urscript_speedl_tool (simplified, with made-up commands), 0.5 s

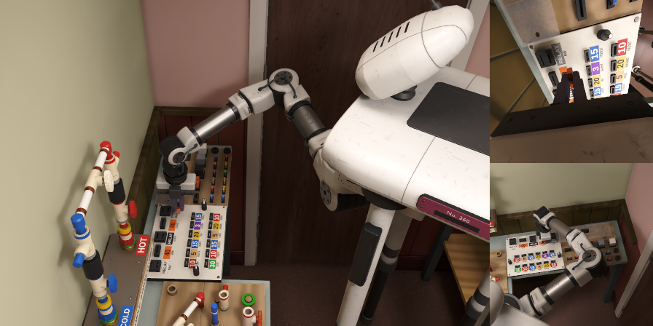R -187 1083 1028, -1 100 0, 100 1 -3, 8. Base. Camera 1156, 1 66 75, 100 -1 0

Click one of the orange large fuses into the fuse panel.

speedl(in_tool([-0.198, -0.078, 0.002, 0.00, 0.00, 0.00]), a=5)
rq_move(255)
set_base([0.000, 0.000, 0.000])
